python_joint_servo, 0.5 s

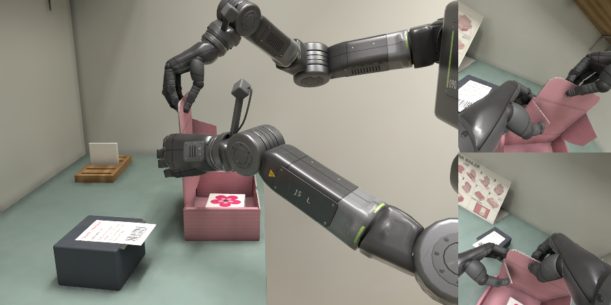R joints 78 17 -59 82 49 -77 52, 605 1 1060, 3 25 -97, 99 13 6, 0, tips 15 39 123, 19 51 125, 5 51 124, -12 51 122, -27 51 110. L joints 34 24 -32 96 41 -34 72, 593 43 982, 26 -90 -35, -97 -25 -6, 33, tips 14 -16 124, 21 -64 125, 4 -64 125, -12 -66 121, -27 -70 110. Torso joints 307. Base. Camera 405 804 1200, 12 -95 -28, -99 -13 -1
right.servo_j([1.364, 0.295, -1.032, 1.428, 0.862, -1.345, 0.909])
right.gripper.move(0.000)
right.move_thumb(0.015, 0.039, 0.123)
right.move_index(0.019, 0.051, 0.125)
right.move_middle(0.005, 0.051, 0.124)
right.move_ring(-0.012, 0.051, 0.122)
right.move_little(-0.027, 0.051, 0.110)
left.servo_j([0.594, 0.427, -0.563, 1.677, 0.718, -0.596, 1.254])
left.gripper.move(0.033)
left.move_thumb(0.014, -0.016, 0.124)
left.move_index(0.021, -0.064, 0.125)
left.move_middle(0.004, -0.064, 0.125)
left.move_ring(-0.012, -0.066, 0.121)
left.move_little(-0.027, -0.070, 0.110)
torso.move(0.307)
base.move(0.000, 0.000, 0.000)

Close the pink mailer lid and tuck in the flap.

right.servo_j([1.357, 0.295, -1.037, 1.427, 0.856, -1.347, 0.919])
right.move_thumb(0.019, 0.069, 0.107)
right.move_index(0.019, 0.036, 0.117)
right.move_middle(0.005, 0.044, 0.120)
right.move_ring(-0.012, 0.047, 0.120)
right.move_little(-0.025, 0.048, 0.109)
left.servo_j([0.604, 0.406, -0.567, 1.658, 0.703, -0.598, 1.256])
left.gripper.move(0.024)
left.move_thumb(0.015, -0.016, 0.124)
left.move_index(0.021, -0.054, 0.126)
left.move_middle(0.004, -0.054, 0.125)
left.move_ring(-0.012, -0.059, 0.121)
left.move_little(-0.027, -0.060, 0.110)
